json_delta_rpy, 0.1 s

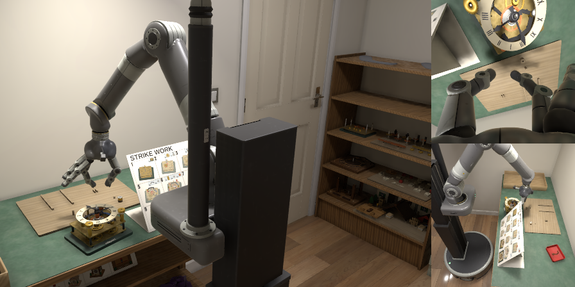R 574 127 168, 5 5 -100, 39 92 7, 31, tips 0 -28 176, 30 125 157, 0 26 178, -30 124 157. Base. Camera -746 699 842, 71 -61 -35, -65 -76 3

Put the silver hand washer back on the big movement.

{"arm": {"position": {"x": 16.4, "y": -16.7, "z": 0.0}, "rotation": {"roll": -0.3, "pitch": 0.0, "yaw": -3.9}}}
